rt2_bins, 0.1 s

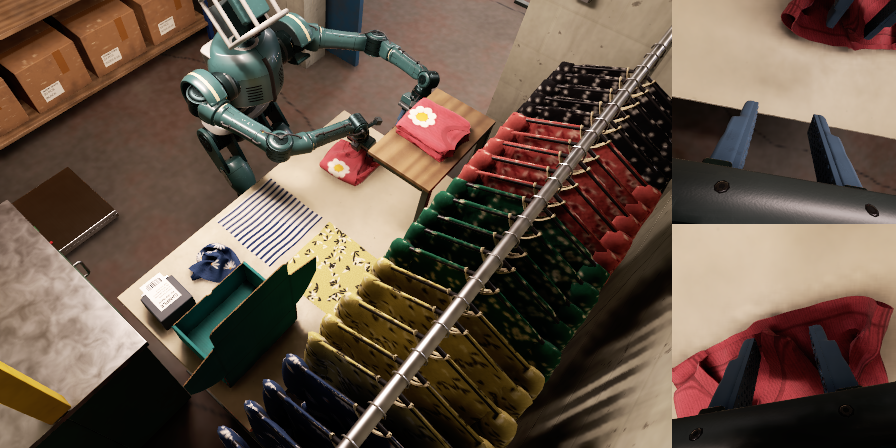R 454 177 30, 0 32 -95, 100 -1 0, 44. L 531 311 113, -8 -37 -92, -100 0 9, 45. Base. Camera 1178 -892 1501, -33 42 -84, 76 65 3

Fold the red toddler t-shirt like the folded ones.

0 128 128 128 128 128 128 185 128 128 128 128 128 128 151 128 128 128
